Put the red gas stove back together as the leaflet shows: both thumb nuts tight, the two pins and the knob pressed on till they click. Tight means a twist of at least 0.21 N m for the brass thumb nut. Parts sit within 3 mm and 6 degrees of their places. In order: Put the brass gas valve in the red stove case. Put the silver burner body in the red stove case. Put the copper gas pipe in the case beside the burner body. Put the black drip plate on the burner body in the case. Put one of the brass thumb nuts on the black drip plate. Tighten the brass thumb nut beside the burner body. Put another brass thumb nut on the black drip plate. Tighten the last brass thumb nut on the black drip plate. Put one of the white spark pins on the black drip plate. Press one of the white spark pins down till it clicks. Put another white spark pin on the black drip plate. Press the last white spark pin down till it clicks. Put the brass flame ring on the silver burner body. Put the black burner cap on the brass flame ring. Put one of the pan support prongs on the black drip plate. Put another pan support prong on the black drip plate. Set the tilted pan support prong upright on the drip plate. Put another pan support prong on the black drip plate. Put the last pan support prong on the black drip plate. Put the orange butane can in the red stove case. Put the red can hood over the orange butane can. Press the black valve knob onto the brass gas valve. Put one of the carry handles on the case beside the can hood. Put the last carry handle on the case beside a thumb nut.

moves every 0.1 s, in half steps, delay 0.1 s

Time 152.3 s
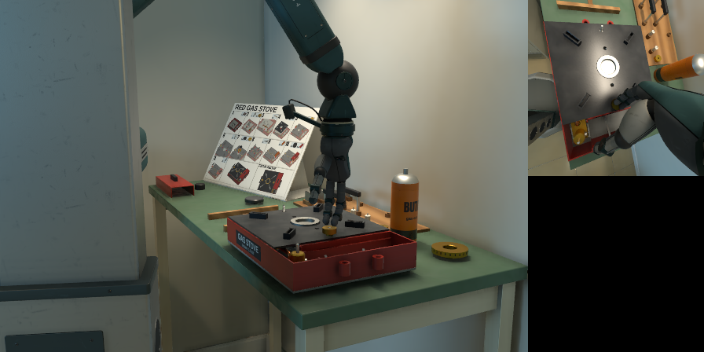C511 R527561492484580442522560577081t515498625i521594626m504595626e478434488

R523500499500386500500
R523500505500386500500
R522500509500386500500
R519500512500386500500
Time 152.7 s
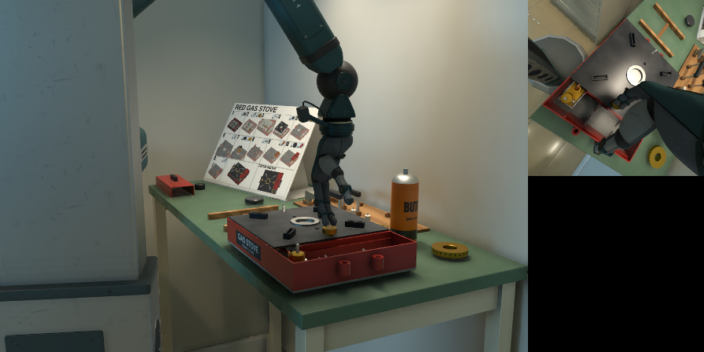C511 R534561493533580450456560567081t515498625i521594626m504595626e478434489

R515500518500386500500
R510500520500386500500
R506502521500396500500
R504510514500436500500
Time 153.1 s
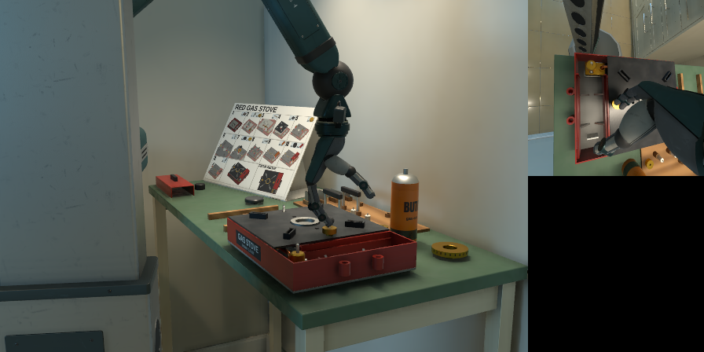C511 R538562498560580492421560511081t515498625i521594626m504595626e477433490

R504516506500478500500
R504512501500496500500
Ri500502500
hold
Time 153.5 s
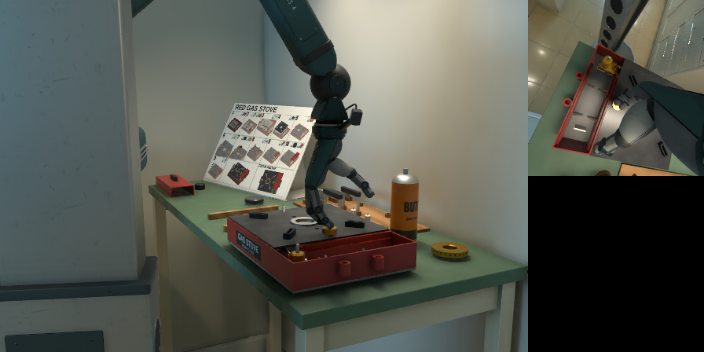C511 R538563500559580503420559495080t515498625i521593626m504594626e478434490

hold
R501508490501548496500i500504499m500501499
R500508479501596496500
R495508477501614498500i500506499m500502500
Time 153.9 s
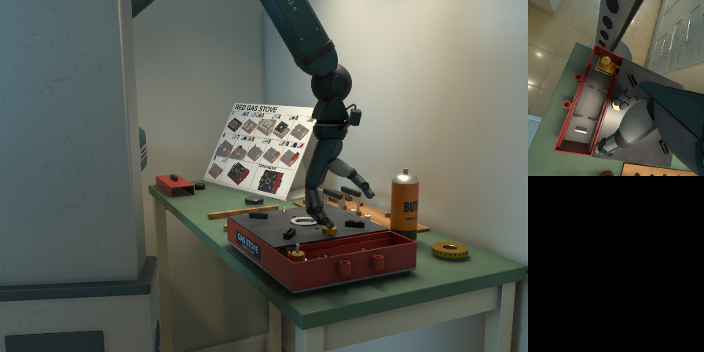C511 R538563499559580495420559506079t515498625i521591626m504594625e478434490

R486508479501616498500i500507499
R481506481501616498500i500508499
R478506484501618498500i500509499m500502501
R476508490500618500500i500510499m500502501
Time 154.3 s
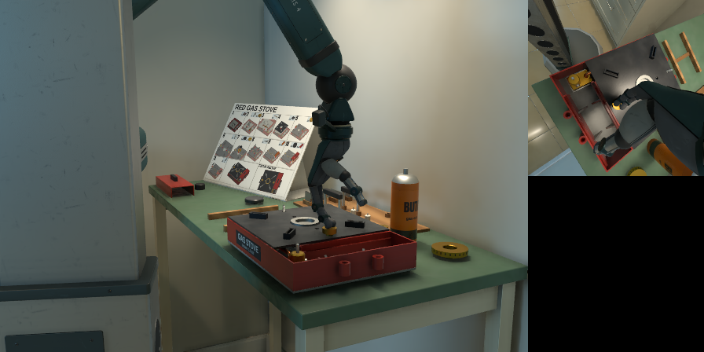C511 R534563493531580448459560569079t515498625i521591626m504594625e479435489

R474508496500616500500
R475508500500616500500i501511498
R473510504499616502500
R476510509499616502500i501511497
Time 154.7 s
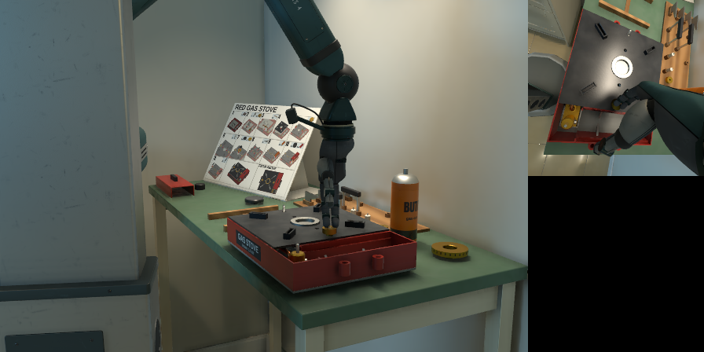C511 R527563493481580443526560576080t515498625i520591626m504595625e479435488

R478508516499616502500i501512497
R481510519499616502500i501512498
R487508521499616502500m501501501
R493512523501614504500i501512498
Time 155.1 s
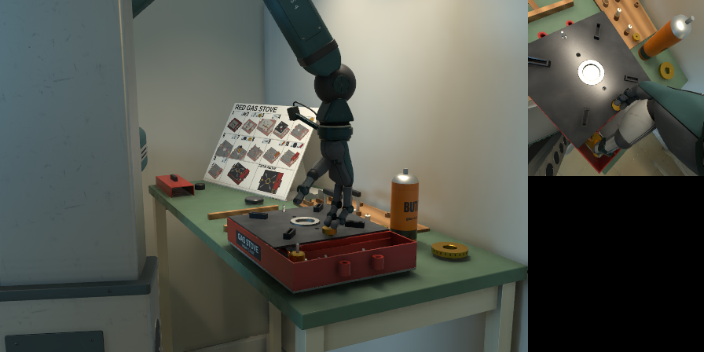C511 R523563497448581472571559538081t515498625i521593625m503595625e478434487

R496514524501612504500i501513498
R500516525501612504500i501514497m501501501
R504520527501612504500
R509522524501610504500i502516496m501501502
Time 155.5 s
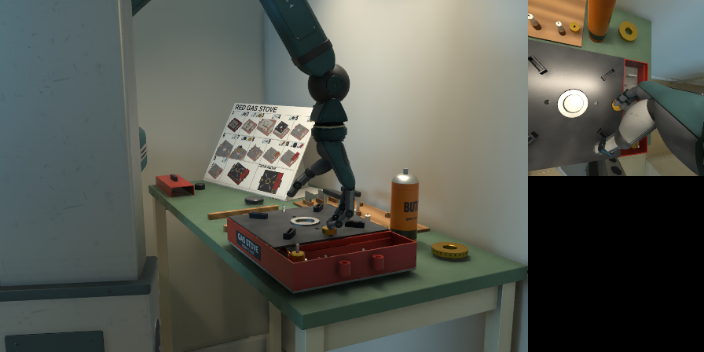C511 R523563503445581521576559473080t515498625i521591626m504595625e477433487

R514524523500610506500i502517496m502501502
R516526522500610506500i502518496
R519528519501610504500i502518496
R523530514501610504500i502520496
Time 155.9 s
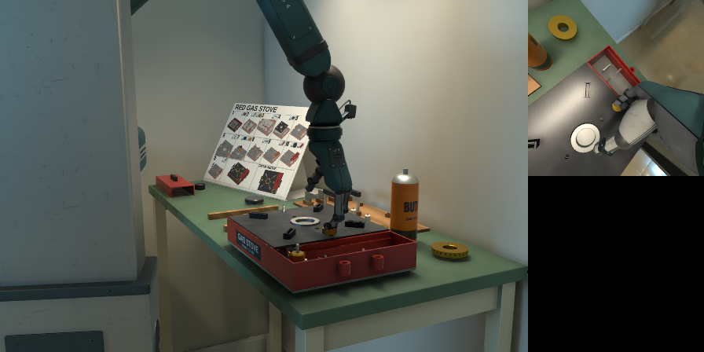C511 R528563508483580558525560424078t515498625i520590626m504593625e477432488

R525530508501610504500i502521495m501505502
R527530502499610502500i503524495
R528530497500612500500i503526494m500507502
R526530490500614500500i504528494m500508503
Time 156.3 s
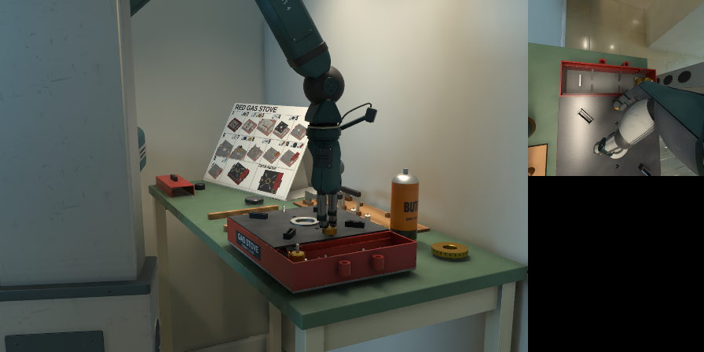C511 R535564507529580552460560430076t515498625i520587626m505591625e478434490

R524528485501606498500i504530493m500509502
R514518488501568496500i505531492m499510502
R504506493i505532491m500510502
R500498494502506494500i505531491m500510502
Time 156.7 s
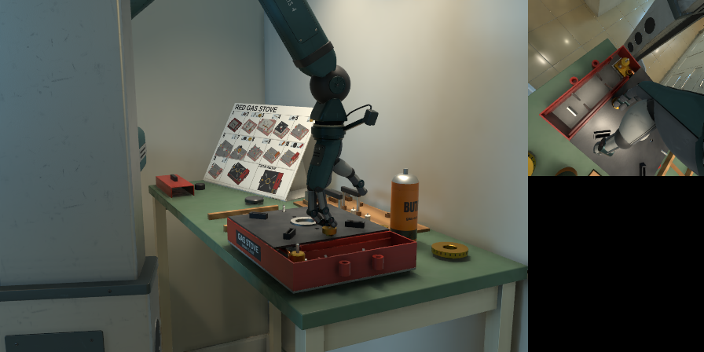C511 R538563504552581526427558465080t515498625i521592626m504594626e478434490

R496494494501494496500i504526491m500508500
R489498503501456498500i502520492m500505499
R487502513501414496500i500508496m500497499
R486500517501394496500i497487505m500496499
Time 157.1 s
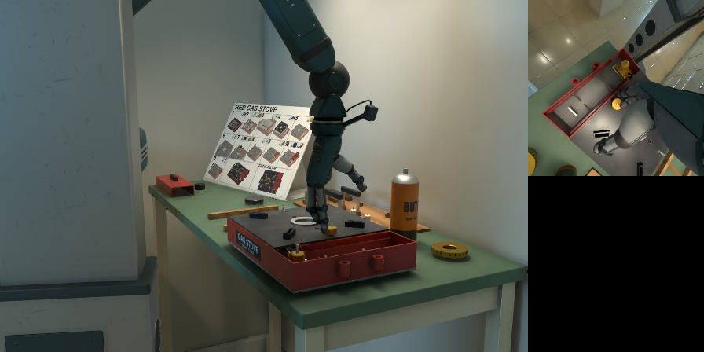C511 R537562505546580538437559450095t515498625i524617619m504600627e476432489

R483500513501390498500i497483506m500496499
R479500508500392500500i498486504m500497499
R477500505500392500500i499495500
R479500501500392500500i500501499
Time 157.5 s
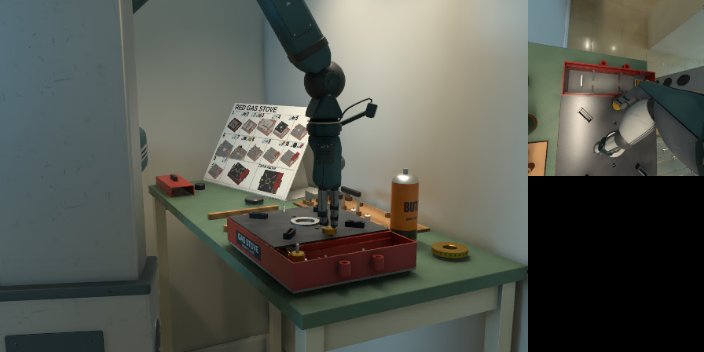C511 R531561508504580560494560420082t515499625i521595627m504596625e475431488

R478500497500392500500i500503498
R480502491500392500500i500504498
R482502490500400500500i500504498
R487510494500436500500i500504498
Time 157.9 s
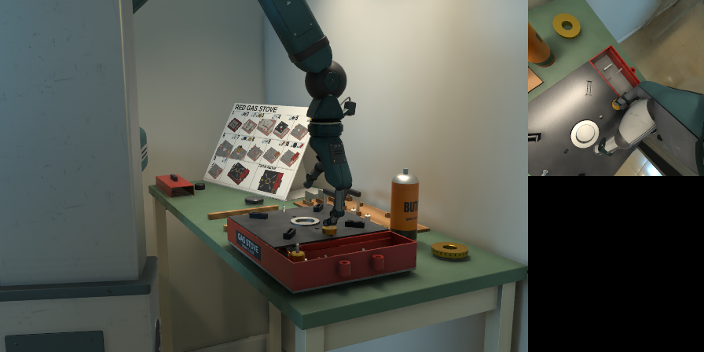C511 R525562507459580544554560441081t515498625i521593628m504595625e476432487

R492520499500476500500i501504498
R495524503i501504498
R492530506499508502500i501507497
R498532514499546504500i502510495m500501500
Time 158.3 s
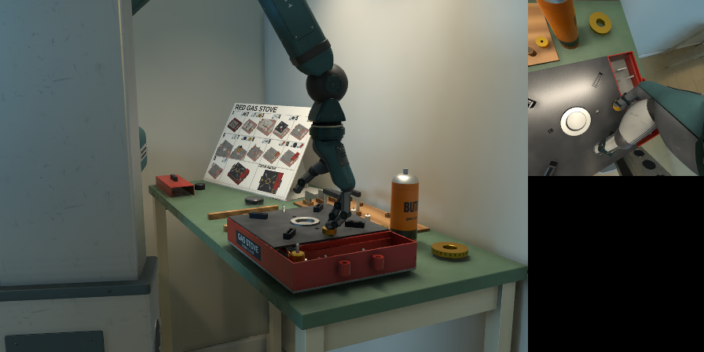C511 R524563505454581537565559453078t515498625i520589628m504594625e477432487

R506532521500586506500i502512494
R512532523499604508500i503517492
R516528522499608508500i503518494m500505502
R520526515500610506500i503518496m500508503
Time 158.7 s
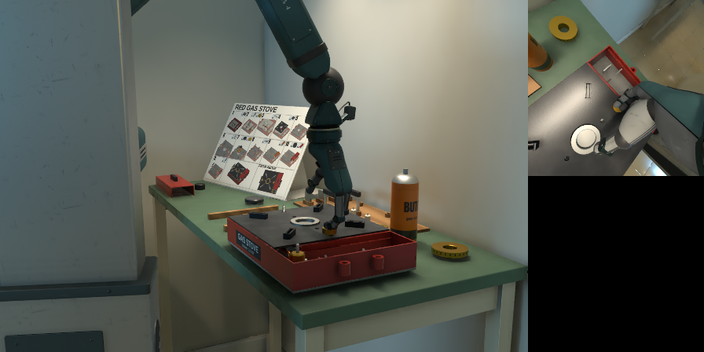C511 R529564508483580558525560424075t515498625i520588623m504589623e477433488

R525526506501612504500i503519497m500510503
R525526500499612502500i503519498m500511503
R524526497500612500500m499512503
R522526490501612498500i502520499m499513504
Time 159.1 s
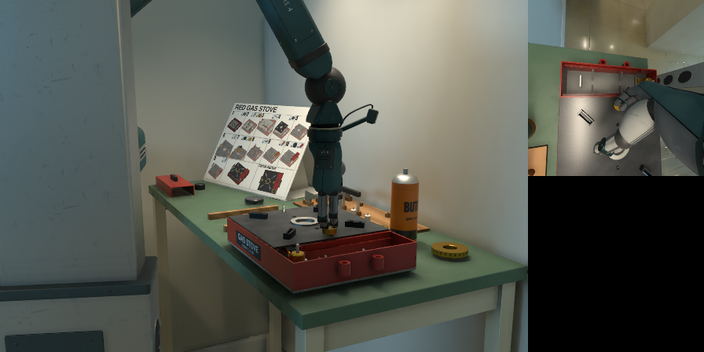C511 R534564508524580555468560427076t515498625i521589622m505589623e478434489

R521528488501606498500i502521498m499513503
R515528492501568496500m499514503
R511530499502526494500i502523496m499514502
Ri502524496m499514503
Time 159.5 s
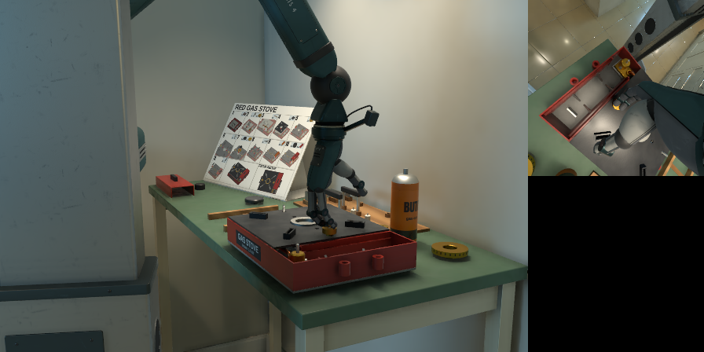C511 R538564504552582526427558464077t515498625i522590625m504592625e479435490

Ri502525495m499515502
Ri501526494
Rm499515501
R508530502i501527493m499516501
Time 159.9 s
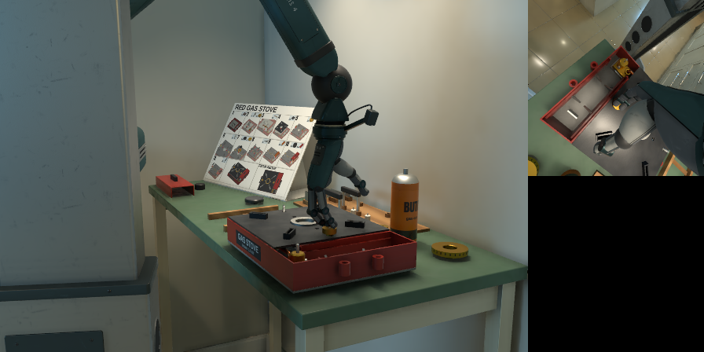C511 R538563503552582526426558465078t515498625i521590626m504593626e479435490

R504512501i502528492
R500494500i502528492
R494480498m500513499
R490470497i501514494
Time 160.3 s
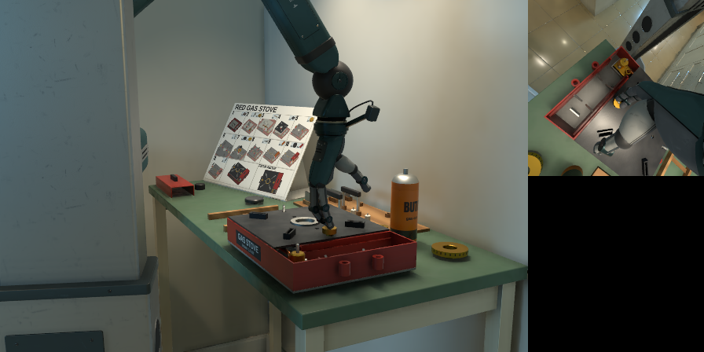C511 R539561503553581526427559465096t515498625i523615620m503605627e476432490

R496474499501502496500i499492503m501497499
Ri498481506m501489499
Ri498480506m501488500
hold
